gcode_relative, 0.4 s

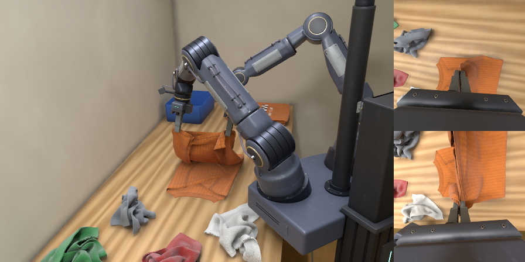R 420 124 224, 2 22 -97, 72 -68 -14, 4. L 565 278 224, 2 22 -97, 72 -68 -14, 2. Base. Camera -657 774 809, 82 -39 -41, -45 -89 -5

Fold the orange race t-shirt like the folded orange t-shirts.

T1 G91 G1 X-7.7 Y6.9 Z-4.8 A-1.4 B-1.6 C0.0 S5.7
T2 G91 G1 X-7.7 Y6.8 Z-5.0 A-1.4 B-1.5 C0.0 S0.0
